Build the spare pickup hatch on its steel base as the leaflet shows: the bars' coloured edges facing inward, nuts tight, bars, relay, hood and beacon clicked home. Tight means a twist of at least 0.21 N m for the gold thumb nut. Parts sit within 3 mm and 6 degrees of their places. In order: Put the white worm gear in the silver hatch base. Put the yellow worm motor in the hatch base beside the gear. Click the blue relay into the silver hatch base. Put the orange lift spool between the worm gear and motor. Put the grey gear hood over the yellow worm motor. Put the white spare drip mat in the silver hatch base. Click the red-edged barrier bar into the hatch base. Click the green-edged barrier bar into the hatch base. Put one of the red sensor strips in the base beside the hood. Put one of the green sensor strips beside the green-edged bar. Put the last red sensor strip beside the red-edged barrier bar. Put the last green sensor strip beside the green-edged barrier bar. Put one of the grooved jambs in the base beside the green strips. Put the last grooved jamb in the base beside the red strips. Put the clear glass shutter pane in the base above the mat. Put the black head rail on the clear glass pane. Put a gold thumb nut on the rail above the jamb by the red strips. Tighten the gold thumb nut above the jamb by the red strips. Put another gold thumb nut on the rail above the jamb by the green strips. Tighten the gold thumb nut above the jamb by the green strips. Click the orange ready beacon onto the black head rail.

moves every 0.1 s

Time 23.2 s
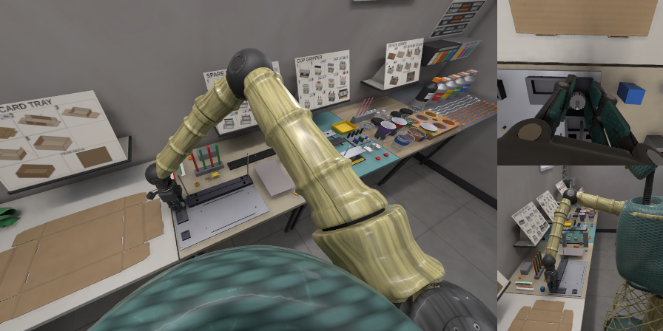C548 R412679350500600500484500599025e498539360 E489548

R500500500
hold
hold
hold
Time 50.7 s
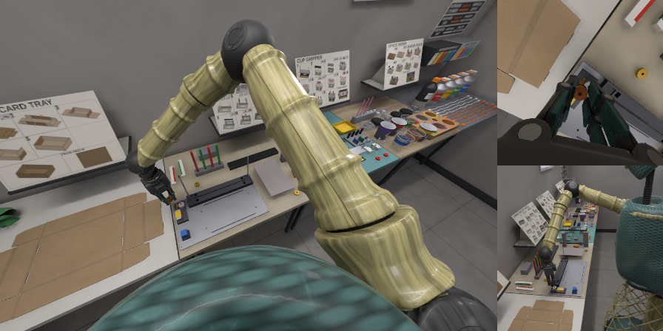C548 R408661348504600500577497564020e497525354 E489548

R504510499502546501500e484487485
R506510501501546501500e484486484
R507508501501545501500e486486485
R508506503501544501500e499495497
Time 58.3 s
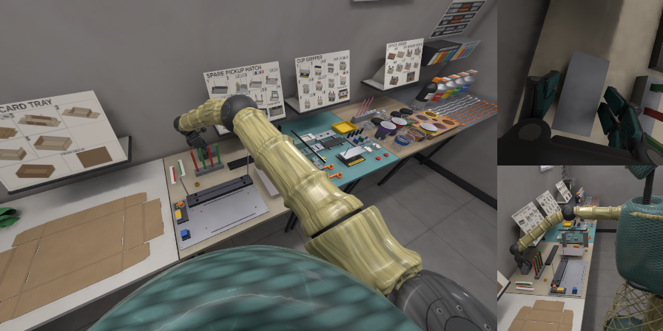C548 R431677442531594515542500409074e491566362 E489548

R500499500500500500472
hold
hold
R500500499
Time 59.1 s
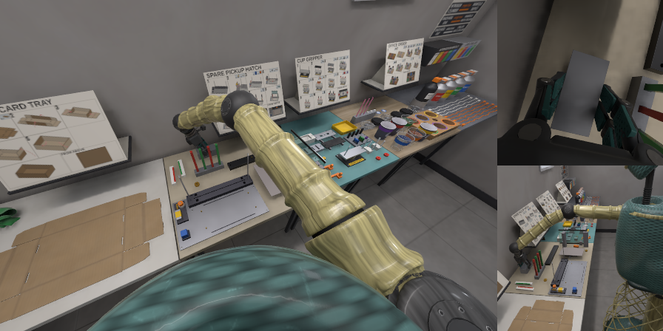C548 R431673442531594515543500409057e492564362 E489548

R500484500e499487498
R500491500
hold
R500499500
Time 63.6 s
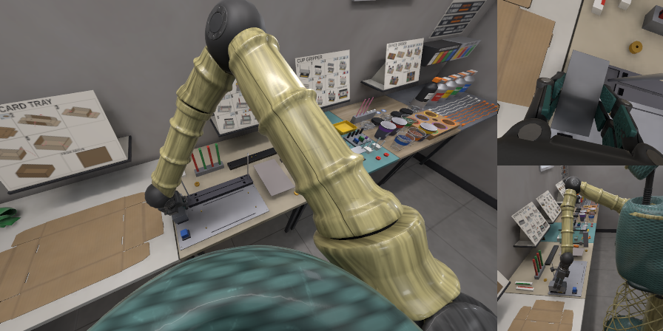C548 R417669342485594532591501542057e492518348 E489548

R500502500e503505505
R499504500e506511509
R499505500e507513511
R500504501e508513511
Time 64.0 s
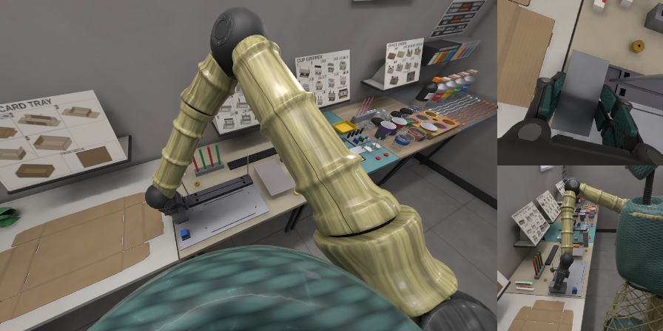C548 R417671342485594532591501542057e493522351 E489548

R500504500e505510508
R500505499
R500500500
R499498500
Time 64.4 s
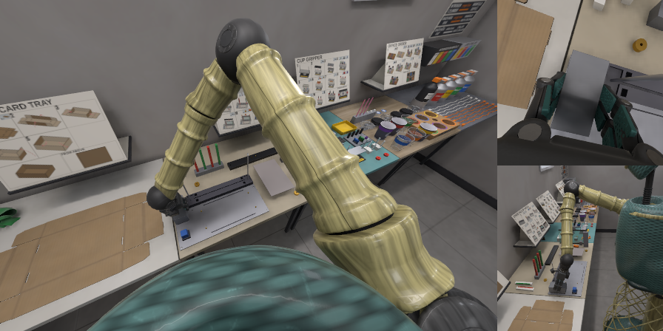C548 R417672342485594532591501542057e495525353 E489548

hold
hold
hold
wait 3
R500501500
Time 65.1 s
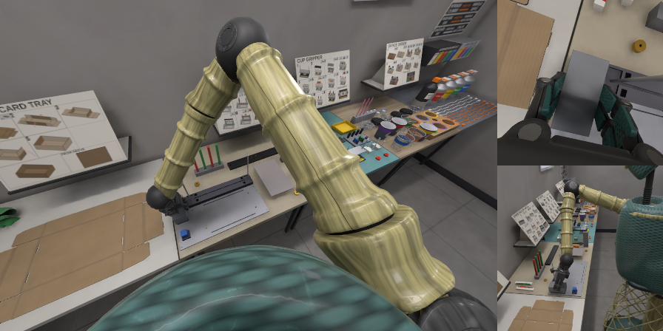C548 R417672342485594532591501542057e495525353 E489548

R500501499
hold
hold
R501501499
hold
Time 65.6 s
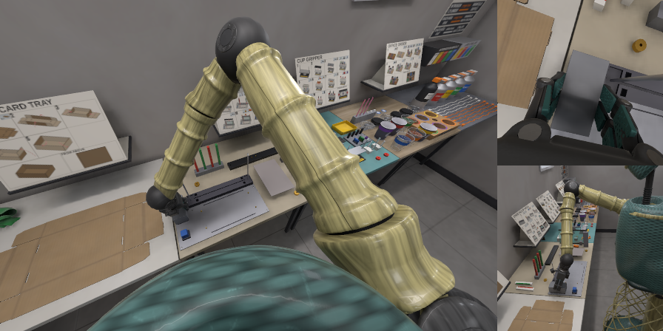C548 R417672342485594532591501542057e495525353 E489548

R501500500
R500499501
hold
hold
R499500500
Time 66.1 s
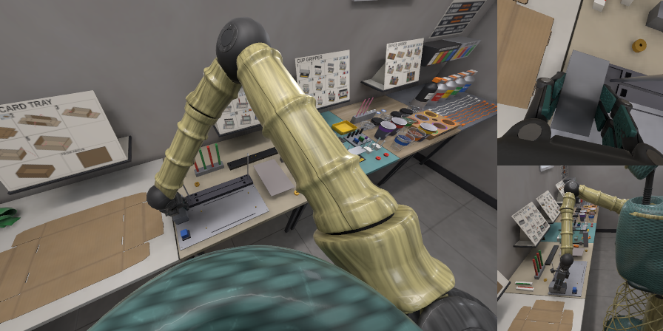C548 R417672342485594532591501542057e495525353 E489548

hold
hold
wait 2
R500501500
R500503500
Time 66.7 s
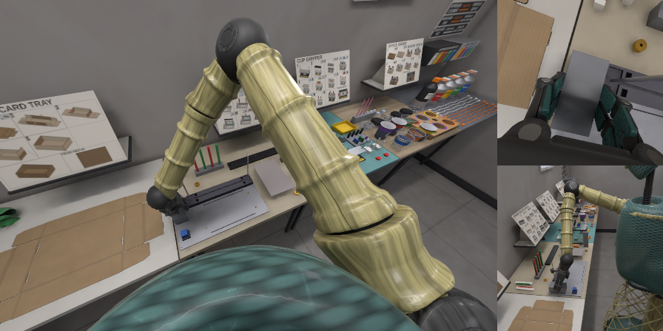C548 R417672342485594532591501542057e495525353 E489548

R500504500
R500504500e505510507
R500504500e509515511
R500504500e510514511
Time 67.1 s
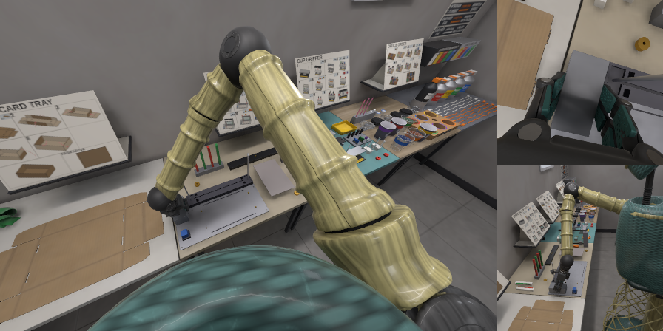C548 R417674342485594532591500542057e496529356 E489548

R500504500e505513507
R500500500e500500500
hold
hold
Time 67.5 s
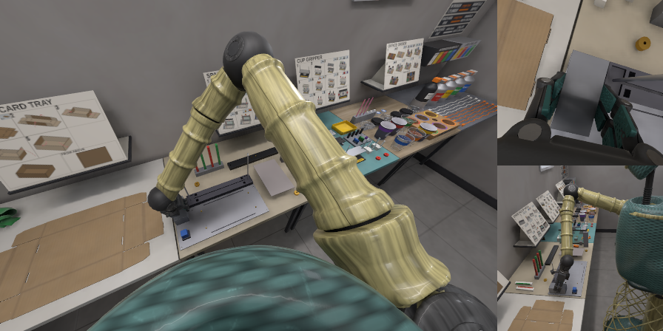C548 R417675342485594532591501542057e497531357 E489548

R500500500
hold
hold
hold
R500502500
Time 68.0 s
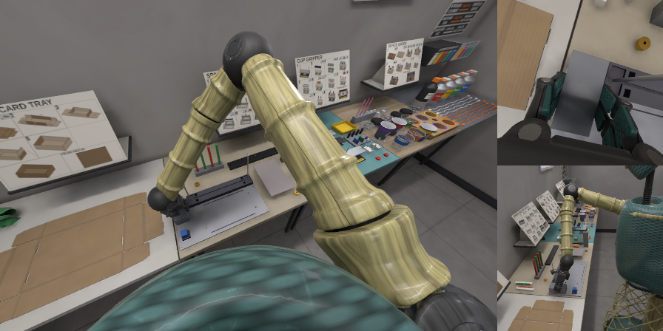C548 R417675342485594532591500542057e497531357 E489548

R500504500
R500507500
R500508500
R500509500
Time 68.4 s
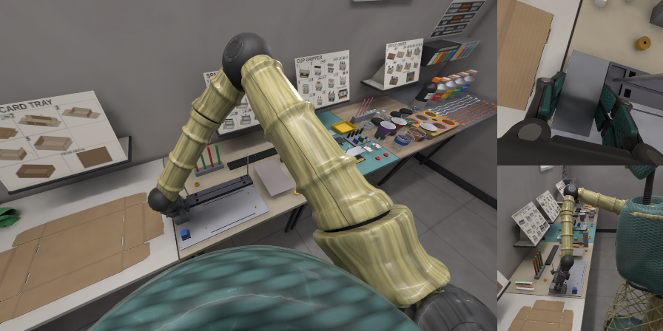C548 R417675342485594532591500542057e497531357 E489548

hold
R500509500
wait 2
R500505500
R501501499500499501510
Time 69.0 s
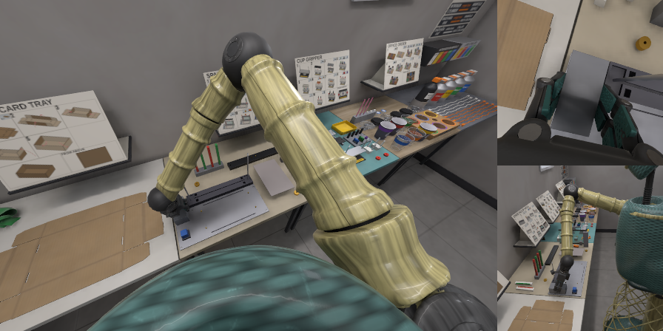C548 R417675342485594532591500542057e497531357 E489548

R501500499500499501509
hold
R500499500500500500500
R499498500
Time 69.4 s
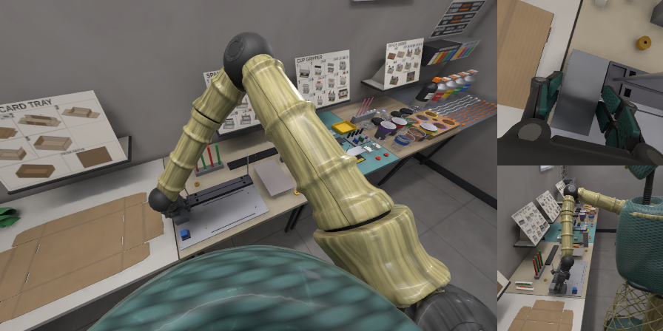C548 R417675341484594532591501542066e497531357 E489548

R499487500
R503475499501497497500
R518468497504487489500
R534468494506477480500
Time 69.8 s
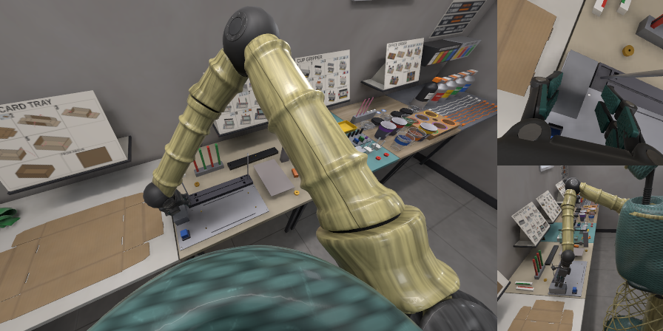C548 R420666341488594533586493550066e499521353 E489548

R546476492506471473500
R553487493505468469500e494472480
R554493495502466467500e502492496
R552497497499467466460e499498498
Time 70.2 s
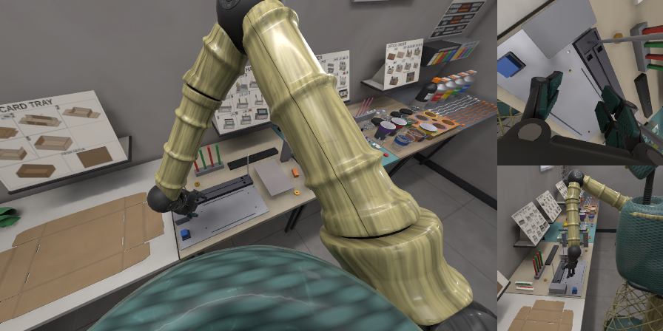C548 R445658338515590540535457583066e498509346 E489548

R550499500496468465460e495500497
R547499501494468464460e501510507
R545500503491470464469e501512509
R545501508489471464500
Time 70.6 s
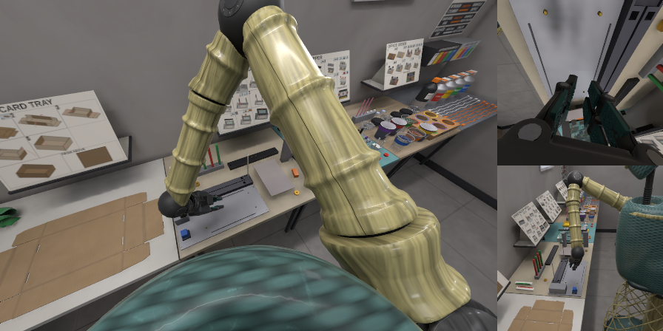C548 R465658339540580544470466589022e499511347 E489548

R544501511486473464500e500515509
R542501512484475464500e508523517
R543503516481476463500e503521513
R543504519479477463500
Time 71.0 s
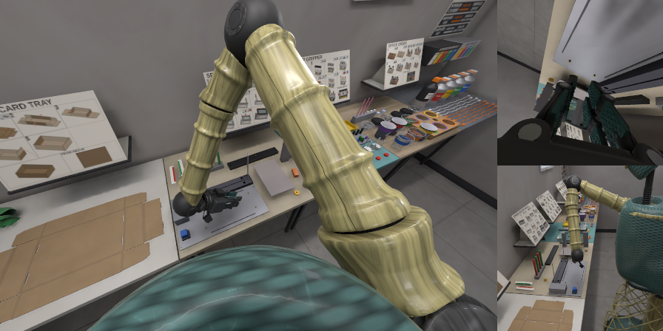C548 R484658345562564545432516572022e500517352 E489548

R540504521477480463500
R539506523475482463500
R539510527473484464500
R540515530471487465500
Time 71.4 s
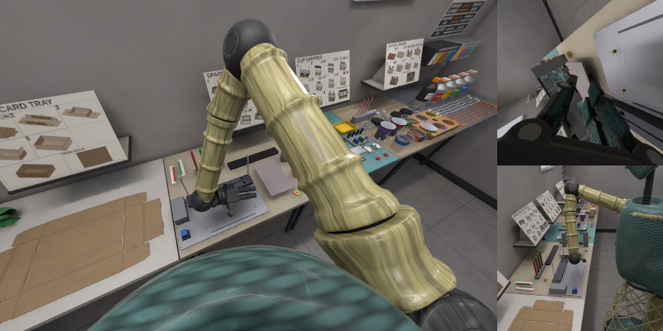C548 R502661356580543543442573535022e498525355 E489548

R539524529470489466500
R535531527471492468500
R523532519477495476500
R511529509484497484500
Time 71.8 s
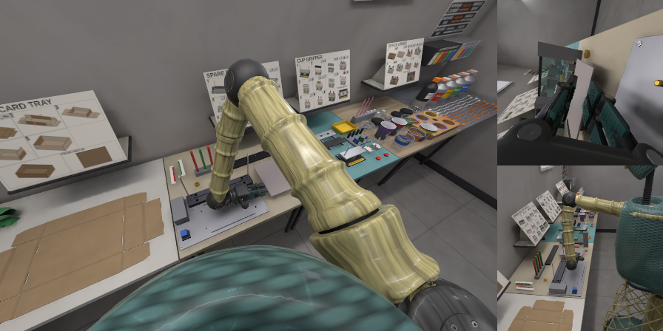C548 R515674366590523538476597497022e496544360 E489548

R504518502492498492500
hold
hold
hold
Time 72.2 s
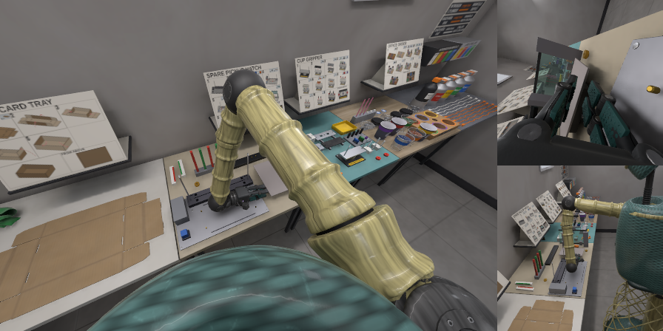C548 R515677367590521538481598492022e495550361 E489548

hold
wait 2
R499500499
hold
hold
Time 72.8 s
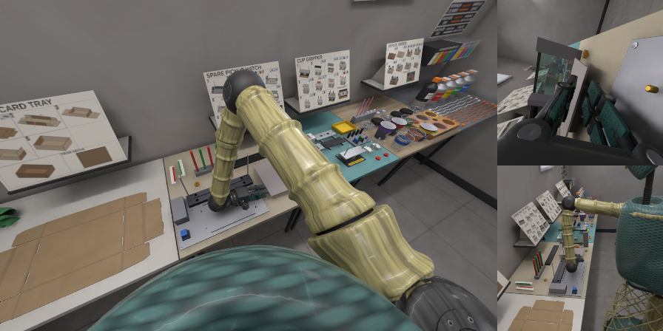C548 R515677366590521538480598492022e495550361 E489548

hold
R504503503
R509506505
R512505506
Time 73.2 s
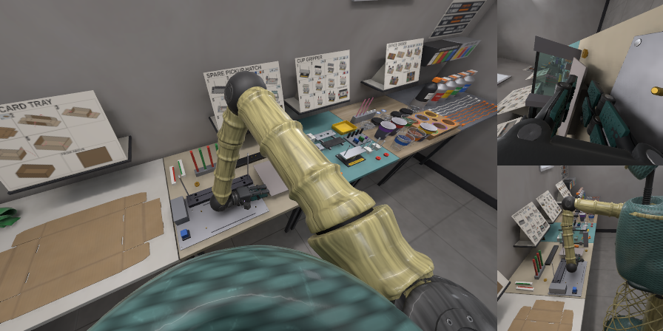C548 R517678368590521538481598492022e496551362 E489548

R512503506499499499500
R512501505
R511500505
R507499504
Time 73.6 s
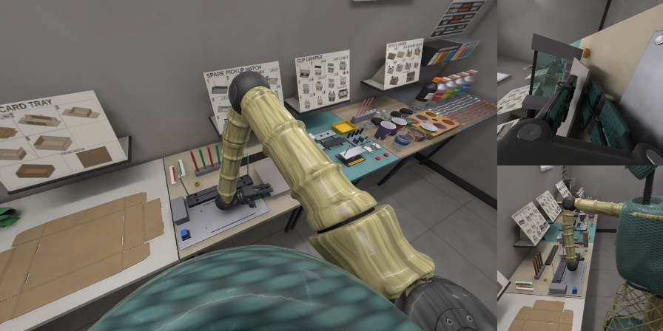C548 R523679370590520539482598491022e498552363 E489548

hold
R500500499
R500500499500500500478
hold
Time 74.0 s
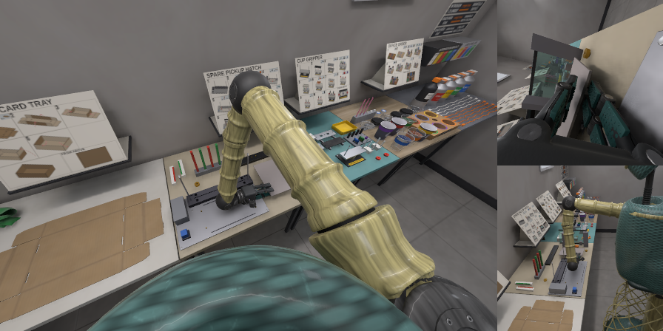C548 R523679370590520539481598491017e499551363 E489548

hold
hold
R499499500
R499492500
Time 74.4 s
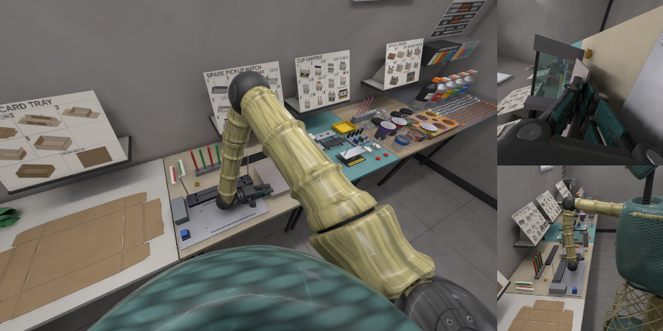C548 R523678370590519539483598492006e498551363 E489548

R500484500
R500481499
R500481499
R500488500
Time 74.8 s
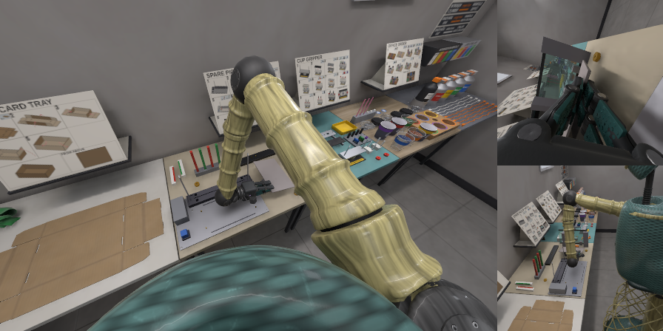C548 R523670370590521539481598491005e500543362 E489548

R499496500
hold
hold
R497484498503503506500
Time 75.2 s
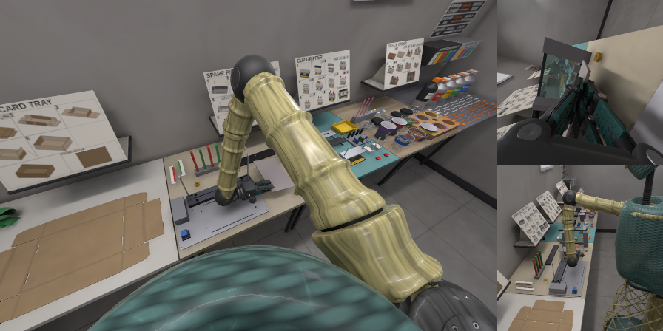C548 R523670370590522538480598491005e500542362 E489548

R492469496505507512500
R484462491507512518500
R475464485508516521500
R468471483507518522500
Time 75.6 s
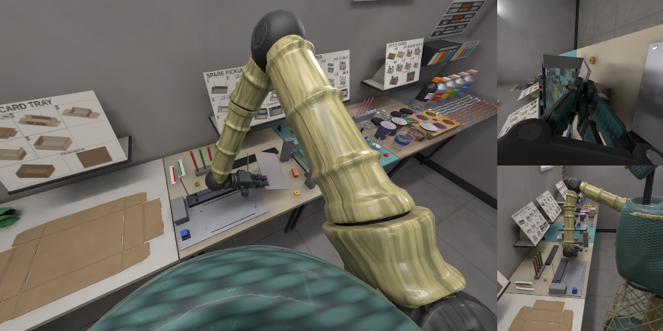C548 R514654365586544525453588507005e513523360 E489548

R465478483507519522500
R465484482507520521500
R464489481506522520500
R464492481505523519500
